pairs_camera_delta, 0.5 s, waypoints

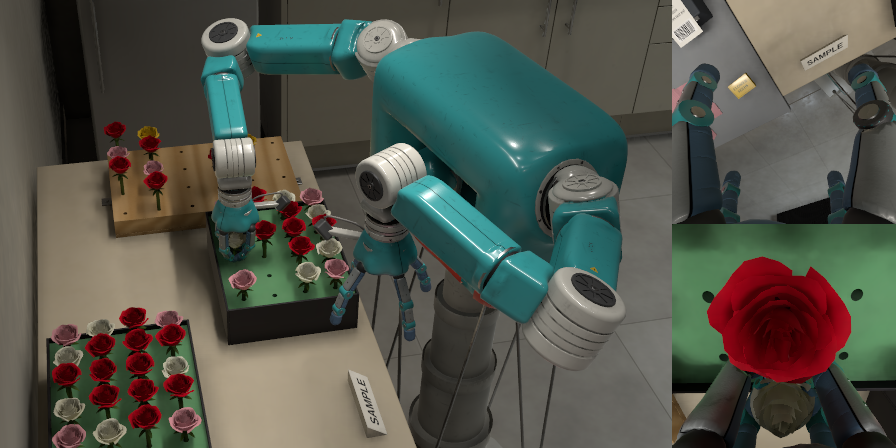R -186 55 1910, -4 80 60, -54 49 -68, 0, tips 0 -5 123, 5 0 124, 0 8 123, -9 0 122. L 64 108 1432, -3 79 61, -49 -54 68, 126, tips 0 73 123, 73 0 123, 0 -73 123, -73 0 123. Base. Camera 1259, 3 -79 -61

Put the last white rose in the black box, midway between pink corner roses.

R: position x=+0 y=+6 z=+5 rotation rx=+0.1 ry=+0.0 rz=-0.1 grip=-1 thumb thumb_x=+0 thumb_y=+6 thumb_z=-4 index index_x=-10 index_y=+0 index_z=-6 middle middle_x=+0 middle_y=-10 middle_z=-5 ring ring_x=+9 ring_y=+0 ring_z=-4 | L: position x=+0 y=+0 z=+0 | base forward=+0 left=+0 turn_left=+0.0
